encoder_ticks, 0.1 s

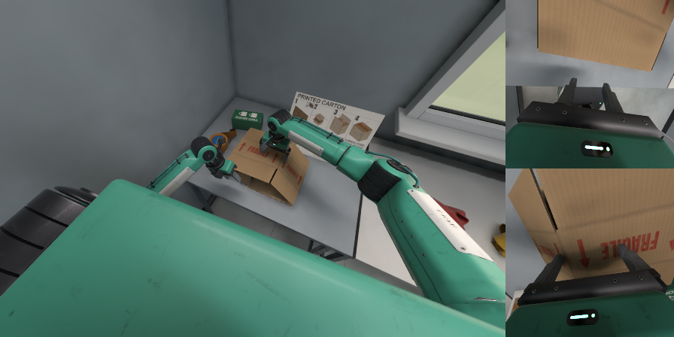R joints 66 -2 -84 63 66 -84 -108, 612 111 939, 1 2 -100, 12 99 2, 110. L joints 0 35 -13 123 49 -92 29, 436 240 936, 15 -34 -93, -9 -94 33, 50. Torso joints 788. Base. Camera 118 26 1567, 52 20 -83, 36 -93 0
2799,2029,1094,2767,2795,1092,814,110,2050,2445,1902,3450,2608,1001,2373,50,788,0,0,2048

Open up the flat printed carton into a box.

2796,2019,1086,2750,2791,1092,811,110,2010,2418,1835,3509,2394,1088,2408,50,787,0,0,2048
